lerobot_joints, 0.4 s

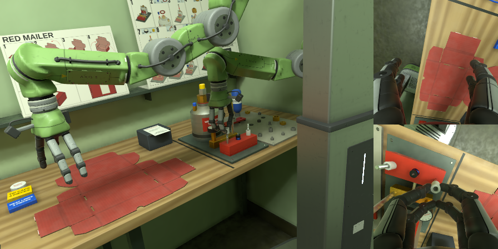R joints -70 6 23 76 130 134 79, 231 212 101, 0 -1 -100, -52 86 0, 11, tips 19 -13 146, 18 14 147, -18 6 143, -18 -6 143. L joints 91 34 25 43 135 127 -113, 73 764 179, 0 0 -100, 92 40 0, 126, tips 18 74 147, 18 -74 147, -18 -74 147, -18 74 147. Torso joints 823. Base. Camera -633 701 458, 88 -35 -31, -41 -91 -12
{"right_j1.pos": -69.8, "right_j2.pos": 6.0, "right_j3.pos": 23.4, "right_j4.pos": 76.4, "right_j5.pos": 130.0, "right_j6.pos": 134.3, "right_j7.pos": 78.7, "right_grip.pos": 9, "right_thumb_x.pos": 18.7, "right_thumb_y.pos": -13.4, "right_thumb_z.pos": 146.3, "right_index_x.pos": 18.4, "right_index_y.pos": 13.7, "right_index_z.pos": 146.6, "right_middle_x.pos": -18.4, "right_middle_y.pos": 5.8, "right_middle_z.pos": 142.7, "right_ring_x.pos": -18.4, "right_ring_y.pos": -5.6, "right_ring_z.pos": 142.8, "left_j1.pos": 90.8, "left_j2.pos": 34.2, "left_j3.pos": 24.8, "left_j4.pos": 42.7, "left_j5.pos": 134.9, "left_j6.pos": 127.0, "left_j7.pos": -112.6, "left_grip.pos": 100, "left_thumb_x.pos": 18.4, "left_thumb_y.pos": 74.0, "left_thumb_z.pos": 146.6, "left_index_x.pos": 18.4, "left_index_y.pos": -74.1, "left_index_z.pos": 146.5, "left_middle_x.pos": -18.4, "left_middle_y.pos": -74.1, "left_middle_z.pos": 146.5, "left_ring_x.pos": -18.4, "left_ring_y.pos": 74.1, "left_ring_z.pos": 146.5, "t1.pos": 822.9, "forward.pos": 0.0, "left.pos": 0.0, "turn_left.pos": 0.0}

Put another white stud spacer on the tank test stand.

{"right_j1.pos": -69.8, "right_j2.pos": 7.5, "right_j3.pos": 18.6, "right_j4.pos": 75.0, "right_j5.pos": 135.3, "right_j6.pos": 126.2, "right_j7.pos": 84.1, "right_grip.pos": 0, "right_thumb_x.pos": 18.6, "right_thumb_y.pos": -0.2, "right_thumb_z.pos": 140.6, "right_index_x.pos": 18.4, "right_index_y.pos": -6.8, "right_index_z.pos": 137.8, "right_middle_x.pos": -18.4, "right_middle_y.pos": -3.2, "right_middle_z.pos": 138.4, "right_ring_x.pos": -18.4, "right_ring_y.pos": 3.4, "right_ring_z.pos": 138.4, "left_j1.pos": 90.8, "left_j2.pos": 34.2, "left_j3.pos": 24.8, "left_j4.pos": 42.7, "left_j5.pos": 134.9, "left_j6.pos": 127.0, "left_j7.pos": -112.6, "left_grip.pos": 100, "left_thumb_x.pos": 18.4, "left_thumb_y.pos": 74.0, "left_thumb_z.pos": 146.6, "left_index_x.pos": 18.4, "left_index_y.pos": -74.1, "left_index_z.pos": 146.5, "left_middle_x.pos": -18.4, "left_middle_y.pos": -74.1, "left_middle_z.pos": 146.5, "left_ring_x.pos": -18.4, "left_ring_y.pos": 74.1, "left_ring_z.pos": 146.5, "t1.pos": 822.9, "forward.pos": 0.1, "left.pos": 0.0, "turn_left.pos": 0.0}
